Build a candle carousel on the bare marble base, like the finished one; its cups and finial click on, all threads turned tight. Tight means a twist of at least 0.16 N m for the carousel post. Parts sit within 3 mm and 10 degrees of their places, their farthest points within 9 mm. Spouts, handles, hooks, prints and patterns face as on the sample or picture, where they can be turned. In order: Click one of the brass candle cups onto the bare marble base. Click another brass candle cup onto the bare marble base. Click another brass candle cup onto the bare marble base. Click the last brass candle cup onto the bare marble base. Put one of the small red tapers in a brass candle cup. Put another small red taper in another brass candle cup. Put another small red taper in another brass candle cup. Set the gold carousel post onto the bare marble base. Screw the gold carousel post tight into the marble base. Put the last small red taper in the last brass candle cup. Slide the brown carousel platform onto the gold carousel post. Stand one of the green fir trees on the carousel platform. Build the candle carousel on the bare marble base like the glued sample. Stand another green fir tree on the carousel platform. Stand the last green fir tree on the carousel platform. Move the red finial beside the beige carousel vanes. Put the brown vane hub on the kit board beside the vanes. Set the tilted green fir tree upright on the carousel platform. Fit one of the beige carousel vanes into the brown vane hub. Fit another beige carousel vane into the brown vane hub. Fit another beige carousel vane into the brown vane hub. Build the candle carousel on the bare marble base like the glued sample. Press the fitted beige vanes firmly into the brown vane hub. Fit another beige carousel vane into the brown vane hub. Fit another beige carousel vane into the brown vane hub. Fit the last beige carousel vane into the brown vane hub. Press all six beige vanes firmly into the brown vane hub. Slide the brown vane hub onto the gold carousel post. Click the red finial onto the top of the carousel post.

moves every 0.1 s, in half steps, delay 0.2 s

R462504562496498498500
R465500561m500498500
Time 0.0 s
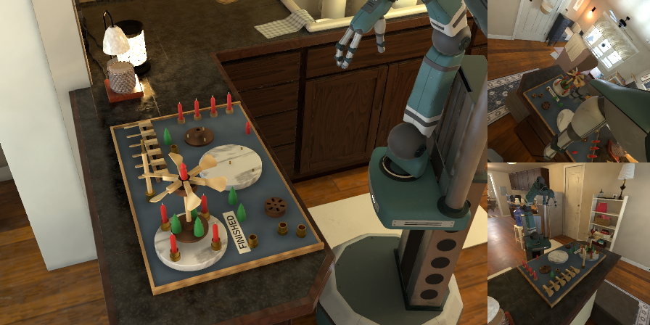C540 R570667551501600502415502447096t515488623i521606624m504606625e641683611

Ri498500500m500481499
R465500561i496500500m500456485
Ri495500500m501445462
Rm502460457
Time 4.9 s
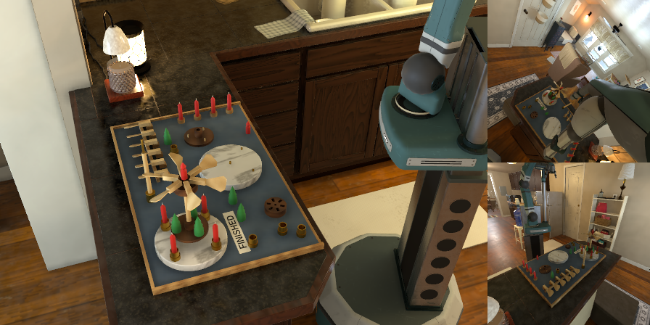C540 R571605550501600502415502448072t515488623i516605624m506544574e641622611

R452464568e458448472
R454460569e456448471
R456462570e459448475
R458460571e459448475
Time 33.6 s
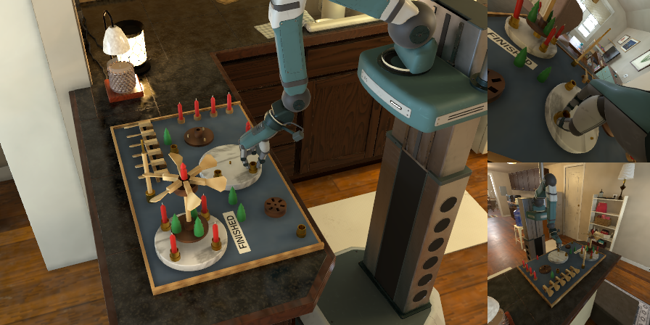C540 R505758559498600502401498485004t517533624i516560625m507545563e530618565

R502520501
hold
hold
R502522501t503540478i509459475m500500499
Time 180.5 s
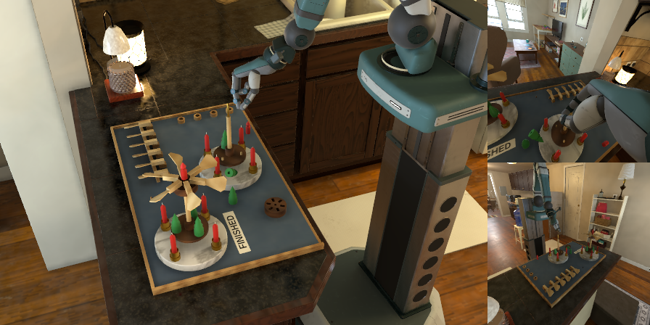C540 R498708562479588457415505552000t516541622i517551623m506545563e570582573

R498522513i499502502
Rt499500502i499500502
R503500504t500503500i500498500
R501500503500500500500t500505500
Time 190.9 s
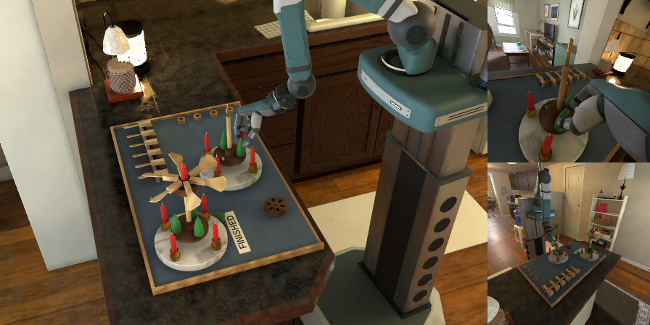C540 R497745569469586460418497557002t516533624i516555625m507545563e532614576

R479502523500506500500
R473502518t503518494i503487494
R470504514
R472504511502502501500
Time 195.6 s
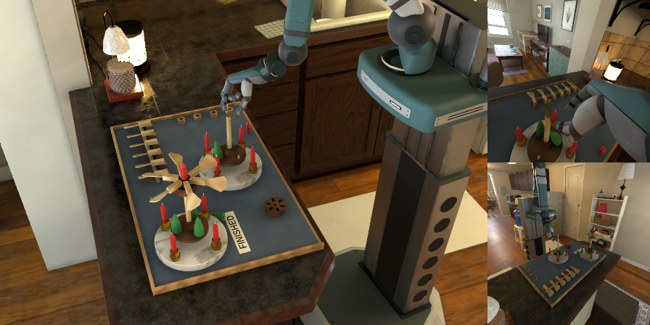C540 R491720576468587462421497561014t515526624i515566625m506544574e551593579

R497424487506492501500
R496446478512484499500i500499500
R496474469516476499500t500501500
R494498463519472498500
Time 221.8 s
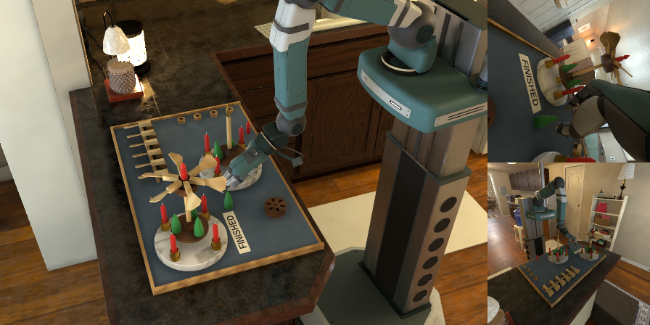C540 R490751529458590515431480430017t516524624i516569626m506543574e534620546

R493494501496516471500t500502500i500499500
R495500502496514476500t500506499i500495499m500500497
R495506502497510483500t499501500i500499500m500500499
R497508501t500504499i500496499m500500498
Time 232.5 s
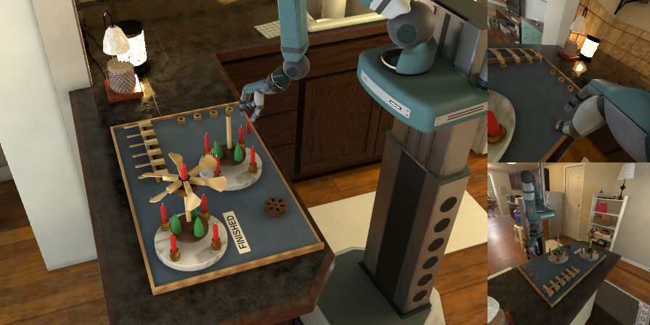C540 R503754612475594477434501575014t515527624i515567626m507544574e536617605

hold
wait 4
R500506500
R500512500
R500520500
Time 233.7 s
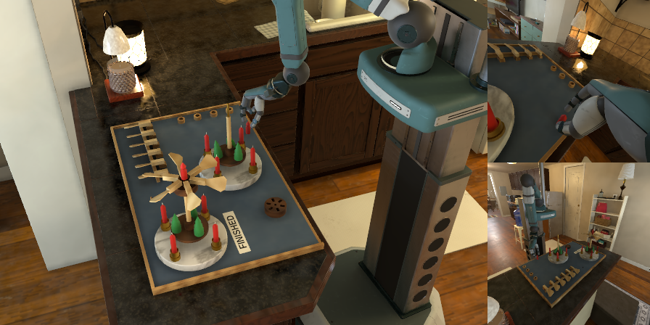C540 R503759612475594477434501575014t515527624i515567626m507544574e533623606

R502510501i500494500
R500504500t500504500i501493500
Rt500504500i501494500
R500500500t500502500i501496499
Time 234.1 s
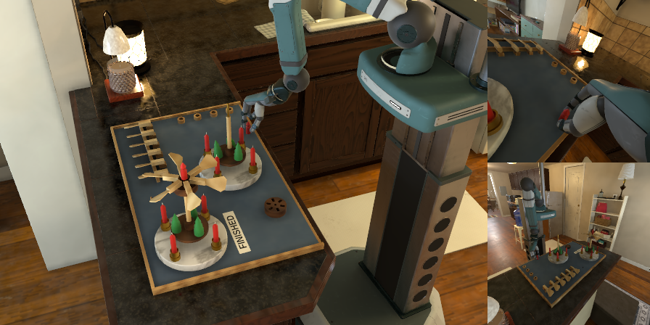C540 R503764612474594478434500575007t515531624i515561626m507544574e532628607

Rt500506498i501493497m500500499
Rt501512496i502487495m500500497
R500498500t502517494i503483493
R500494500m500500497
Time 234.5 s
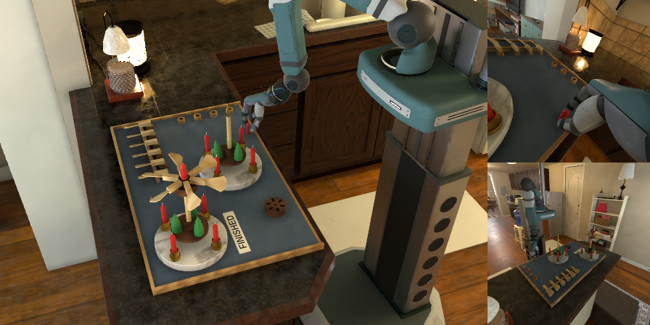C540 R503764612474594478434500575004t515532625i516558626m507544574e531628607

R498490499t502517495m500500497
R492484498500498500500m500500497
R481480497m500500497
R462478495500494500500
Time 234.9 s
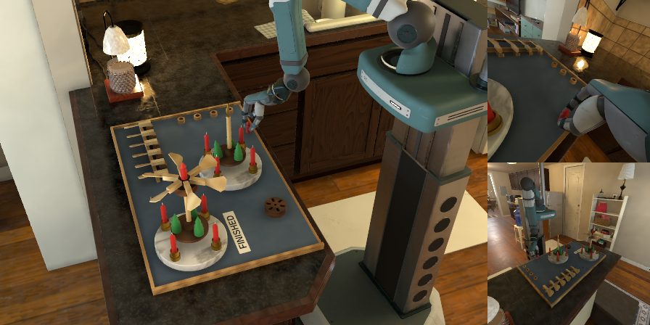C540 R503763612474594478434500575002t515533624i517557625m507544570e532627607

R442474491500492500500m500500497
R425472489500490500500
R412470487500490500500m500500497
R404476486500490500500
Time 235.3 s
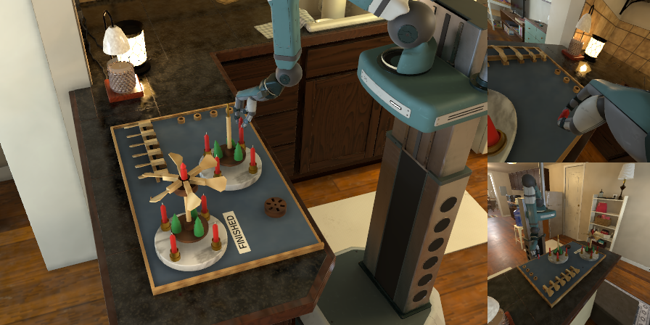C540 R495758611475594477431500573002t515533624i517557625m507544567e533622603

R401482484500490500500
R403494485500490500500m500501498
R403506485500490500500
R405516484500492500500
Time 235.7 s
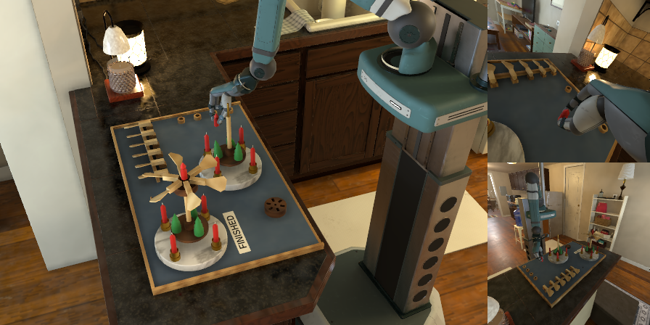C540 R475753608477594475426500567002t515533624i517557625m507544564e532620597

R412522487500494500500
R423522488499494502500
R439520492
R459520493499498502500t503517494i502484494
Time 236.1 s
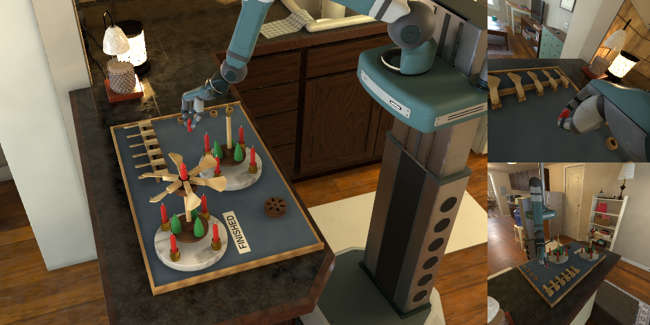C540 R455756605480594473422501562003t515533624i517557625m507545562e527628594

R475522496502498501500
R489518499
R496510500
R500506500
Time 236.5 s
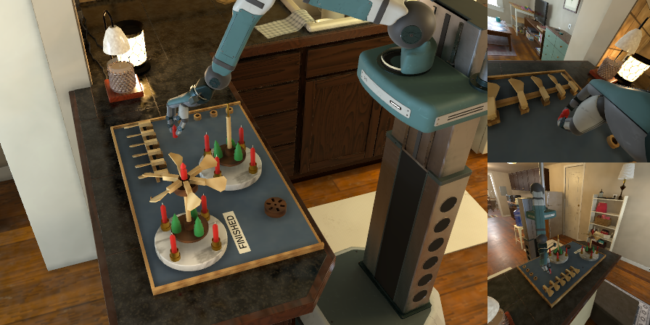C540 R445760603480594473420500560003t516534624i516558626m507545562e524636593

hold
hold
R500498500500500500500
hold
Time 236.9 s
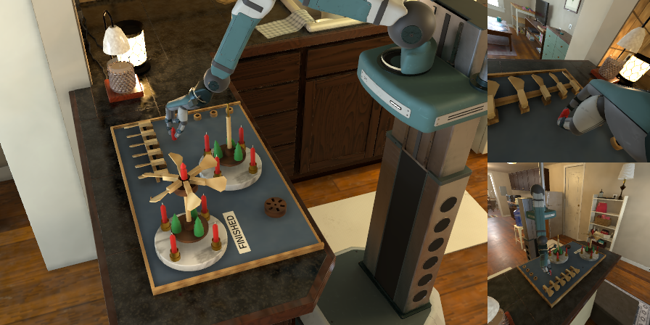C540 R445762603480594473420500560003t516534624i516558626m507545562e523637593

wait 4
R499502502
R499506502502500501500
R499510502502498501500
R499510502504498502500
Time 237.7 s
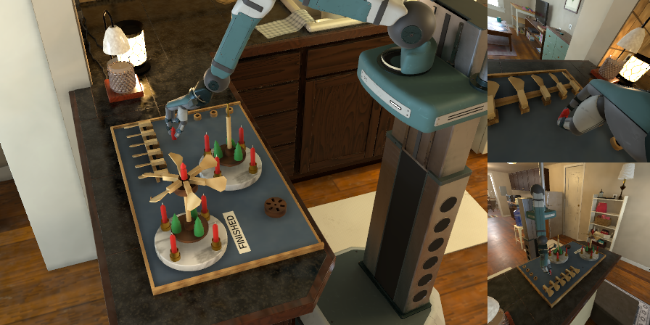C540 R445762603480594473420500560003t516534624i516558626m507545562e523637593

R499508502
R501506503
hold
R500502500
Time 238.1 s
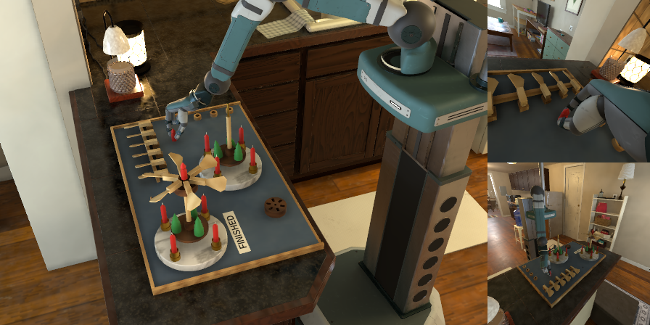C540 R445764603479594474419498559003t516534624i516558626m507545562e523639593

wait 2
Rt501512496i502487495
Rt500504499i500496499
Rt500499500i500501500
Rt500497500i500503500
Rt500495500i500505500
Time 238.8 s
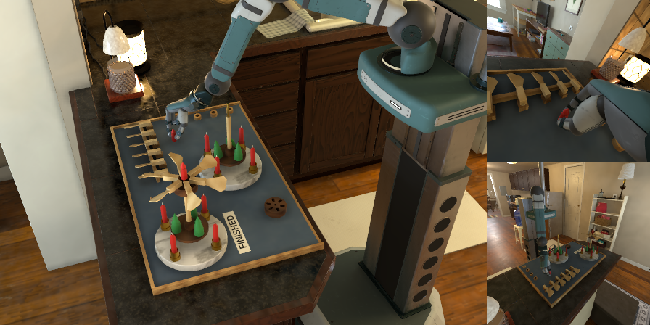C540 R445764604479594474419498559004t516533624i516559626m507545562e523640593

Rt500492500i500509500m500499505
Rt499495500i499507500m500499504
Rt499498500i499503500m499499508
hold
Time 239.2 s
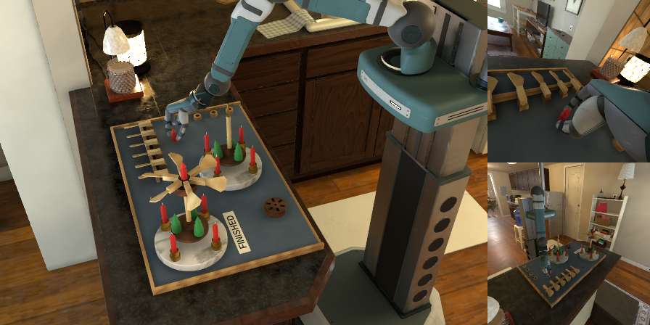C540 R445764604479594474419498559013t516527624i516566626m507544565e523640593

hold
Rm500500502
Rm500500502
R500498500m500500502
R500492500m500500502
R500484500m500500502
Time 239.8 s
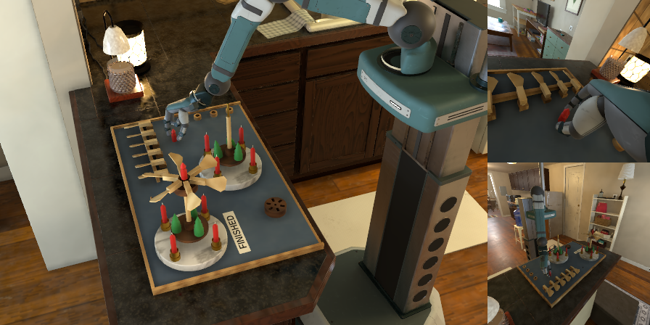C540 R445764604479594474419498559014t515526624i515568626m506543572e523640593

R501464498
R501446494502498501500i500501499
R503436481503494499500
R506436465503490499500t500498500i500502500
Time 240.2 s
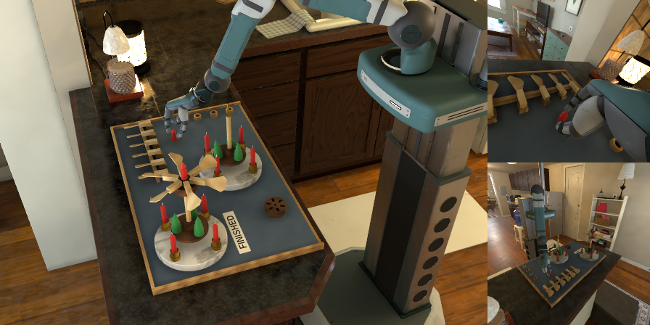C540 R445760603479594474419498559014t515526624i515567626m506543574e524636593

R511450443504486497500
R514464422506480496500t500496500i500503500
R516476405506474496500
R518482397508472497500t500496500i500504500
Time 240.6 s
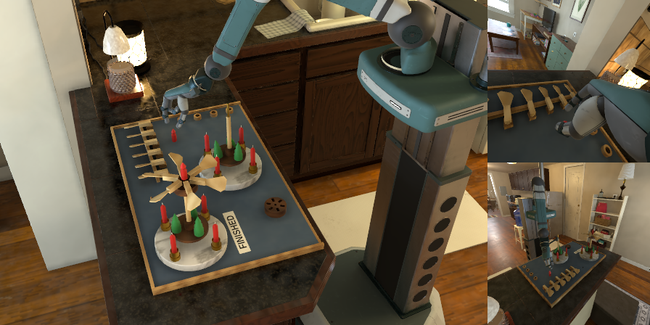C540 R446748596481595475416497553017t515525624i515569625m506543574e527625589

R520484394508470497500
R523484393508470497500t500496500i500504500
R530488392509470496500i500503500
R535490395508468497500t501496500i500504500
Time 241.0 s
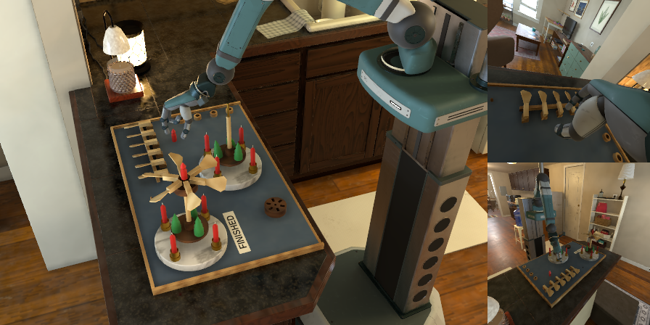C540 R450743576488597478406496535022t515521624i515573625m506543574e529618578

R546494400510470498500i500503500
R556496405510470498500t500495500i500505500
R570500414510470498500
R579502423510470498500t500495500i500505500
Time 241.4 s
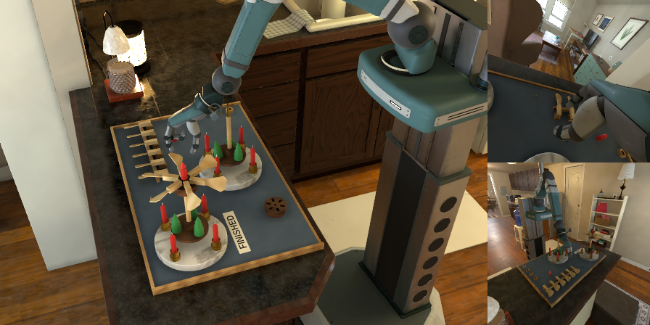C540 R458741555494598483401496513028t515517624i515577625m506543574e532614568

R587508434510470498500i500503500
R593510444509472500500t500496500i500504500
R598514455507474499500
R601516463507474499500t500496500i500504500
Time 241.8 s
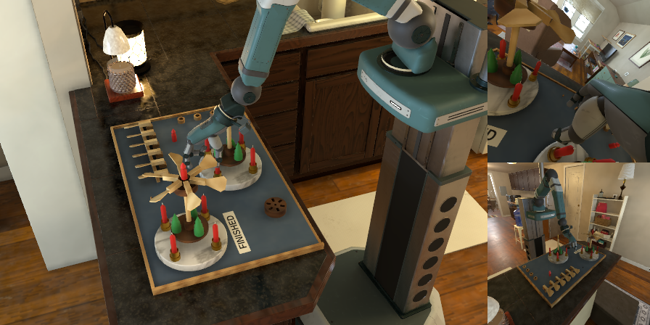C540 R474742539498599490401497490036t515512624i515582625m506543574e537609559

R604518467507474499500
R604518472507474499500t500496500i500503500
R598520473507474499500i500502500
R593522475507474499500t500497500i500502500
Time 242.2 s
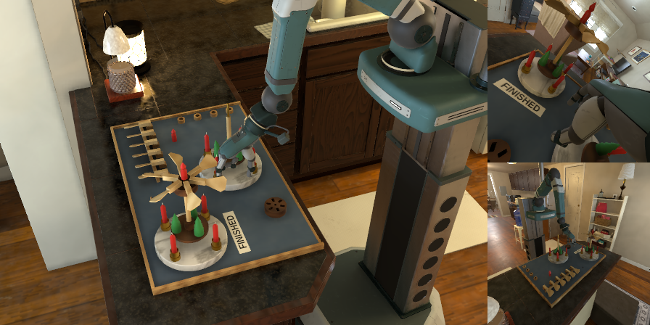C540 R496745531499600496404498471042t515508624i515586625m506543574e540607552

R578532479506478501500i500502500
R558540482504484500500
R535544488503490499500
R519542494
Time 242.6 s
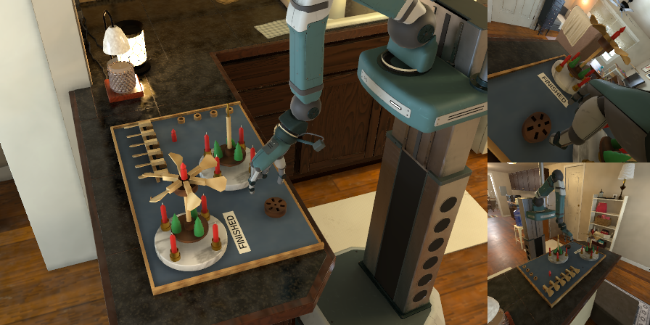C540 R515750527498600501411499454047t515504624i515589625m506543574e542610544

R508530497500498500500
R501516498
R500506500
R500502500
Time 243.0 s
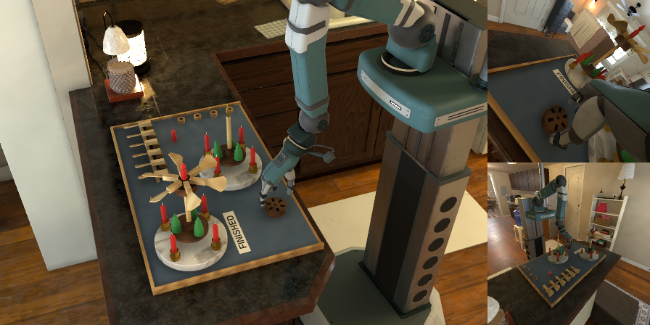C540 R520759525499600502414500449047t515504624i515590625m506543574e538618539

hold
R500500500
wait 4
R500506500
R500512500
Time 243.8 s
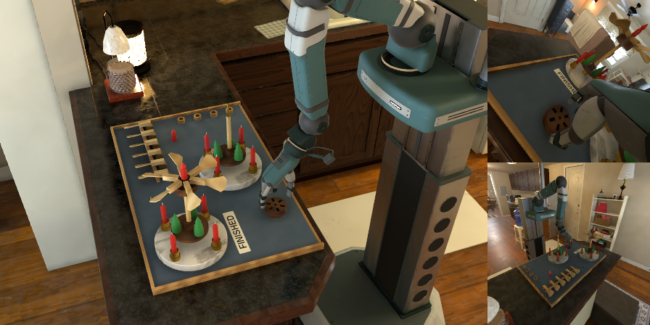C540 R520759525499600502414500449047t515504624i515590625m506543574e538619539

R500520500
R498524499t500505500i500495500
R498520499
R500512500i500495500
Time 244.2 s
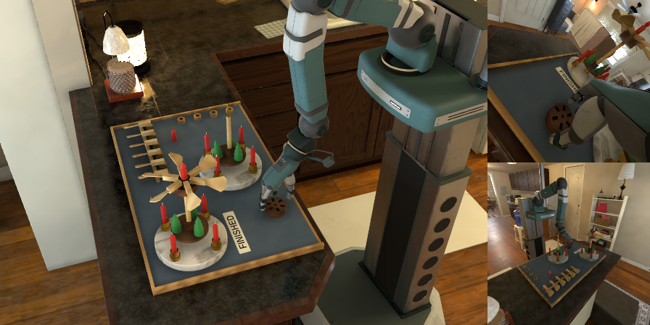C540 R520763525499600502414500449047t515504624i515589625m506543574e537621538

Rt500504500i500495500
Rt500504500i500495500
Rt500504500i500495500
Rt499500500i500499500
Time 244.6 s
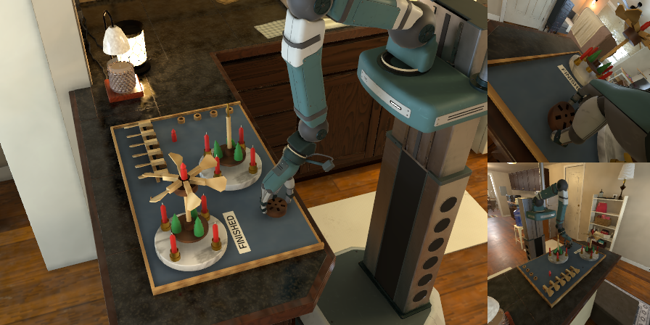C540 R520765525499600502414500449038t515510624i515583625m506543574e535625537

Rt500506500i500494500m500500499
Rt501512499i501488499m500500497
R500494500t502516498i502484498
R501490503m500500497
R502484510501502498500t501517498i501483497m500500497
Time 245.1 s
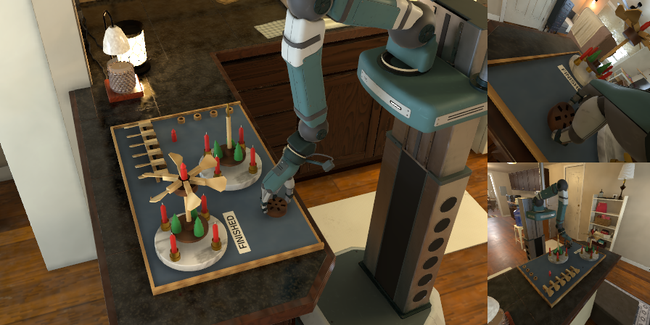C540 R520765525499600502414500449036t515511624i515580625m506543573e535625537

R504480522501506498500m500500497
R508478547500512500500i501483498m500500497
R512480566500516500500m500500497
R514478583502522496500
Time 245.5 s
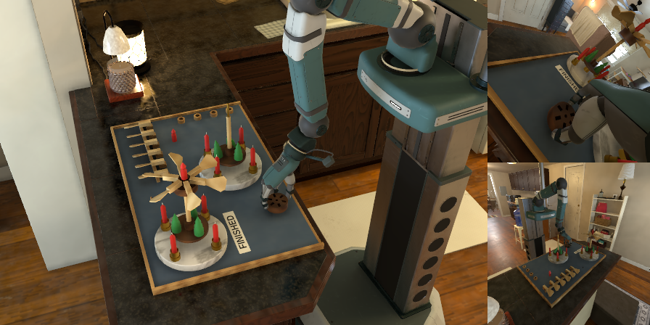C540 R521762527499600502413501451035t515512624i515580625m506543569e536621539

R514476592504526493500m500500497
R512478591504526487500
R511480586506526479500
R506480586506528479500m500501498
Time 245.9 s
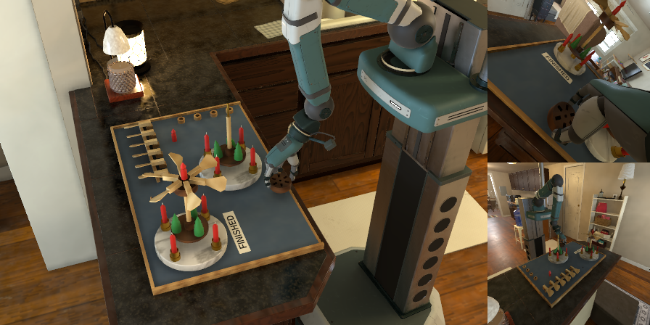C540 R524757543502600503406503465035t515512624i515580625m506543566e534616551

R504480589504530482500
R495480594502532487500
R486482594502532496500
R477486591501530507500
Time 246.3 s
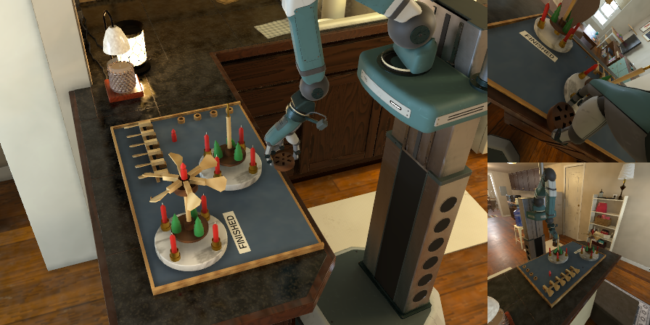C540 R527753561517598504403517485035t515512624i515580625m506544563e536608566

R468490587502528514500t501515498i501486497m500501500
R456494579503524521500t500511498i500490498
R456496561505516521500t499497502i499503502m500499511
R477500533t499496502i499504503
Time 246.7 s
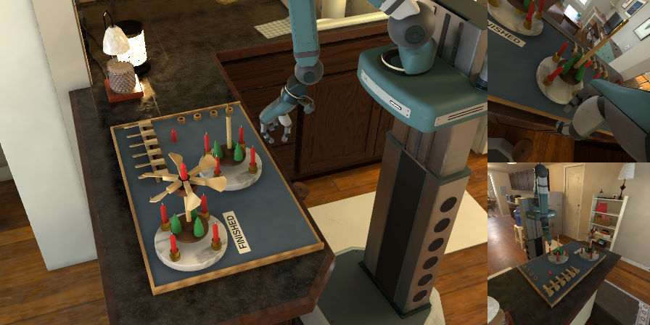C540 R522750579515599500401514508010t516529622i517562623m506545563e538605581

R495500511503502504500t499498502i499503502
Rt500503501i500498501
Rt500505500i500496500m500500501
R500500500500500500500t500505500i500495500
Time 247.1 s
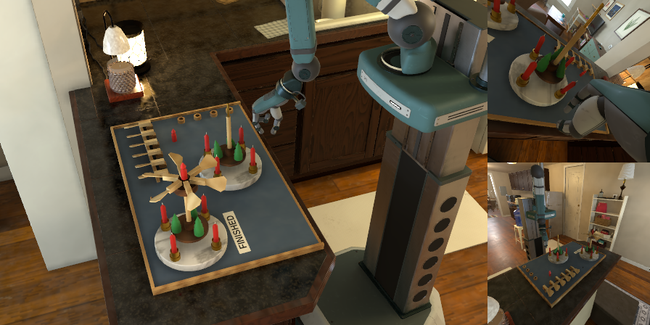C540 R516749587506600502401505515009t515529624i516563625m506543573e538607587

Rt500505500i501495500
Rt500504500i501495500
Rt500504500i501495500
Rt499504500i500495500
